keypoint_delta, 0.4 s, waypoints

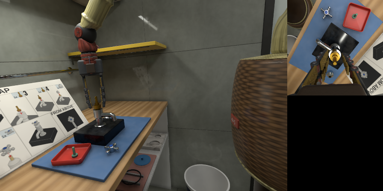R -216 147 611, 0 100 0, -95 0 -30, 40. Base. Camera 1131, -2 21 98, 100 9 0

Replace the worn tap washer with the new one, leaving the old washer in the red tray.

R501500500466500515531500486 B500500500
